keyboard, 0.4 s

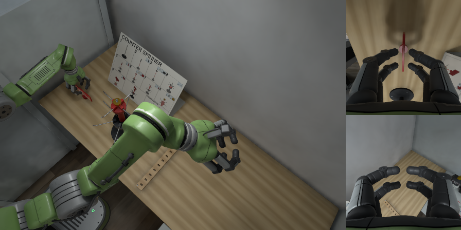R 192 537 164, 82 58 3, 3 0 -100, 11, tips 19 -14 130, 18 14 130, -18 14 131, -18 -14 131. L -389 1026 620, 0 100 -1, 64 1 77, 21, tips 18 19 147, 18 -19 146, -18 -19 147, -18 19 147. Base. Camera 1938, 7 90 43, 100 -8 0

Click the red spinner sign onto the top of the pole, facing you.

L> d2 f27 s1
